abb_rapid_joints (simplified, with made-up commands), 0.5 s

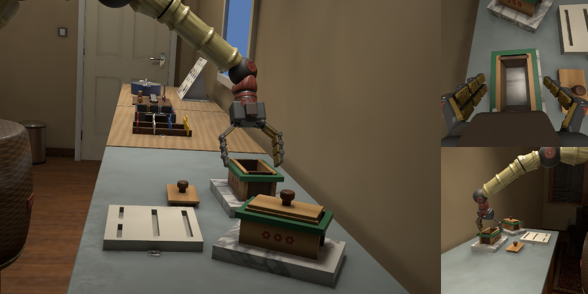R joints -11 35 43 45 -37 62 115, 776 -10 105, 10 -52 -85, -99 -11 -5, 130. Torso joints 281. Camera 501 -1336 439, 13 97 -21, 99 -12 8
MoveAbsJ [-10.6,35.2,43.4,44.9,-37.0,61.7,115.0], v10, fine, tool0;
g_MoveTo 130.2;
Set_torso [281.5];

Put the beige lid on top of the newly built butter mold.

MoveAbsJ [-10.8,20.9,48.3,55.7,-38.4,55.9,107.9], v150, fine, tool0;
g_MoveTo 90.3;
